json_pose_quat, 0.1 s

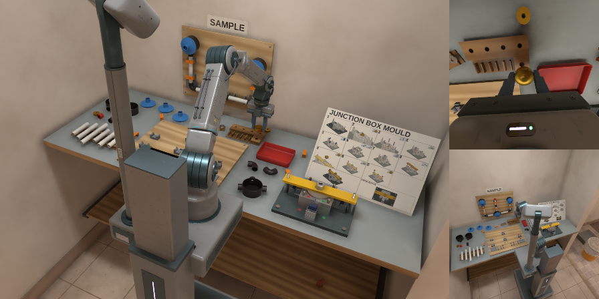R 643 4 937, -1 0 -100, 1 -100 0, 39. Base. Camera -770 -467 1868, 74 33 -58, 43 -90 4
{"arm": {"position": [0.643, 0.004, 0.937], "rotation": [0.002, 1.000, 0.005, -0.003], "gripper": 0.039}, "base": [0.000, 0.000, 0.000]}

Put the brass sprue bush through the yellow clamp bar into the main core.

{"arm": {"position": [0.616, -0.031, 0.967], "rotation": [0.001, 0.999, -0.033, -0.003], "gripper": 0.030}}
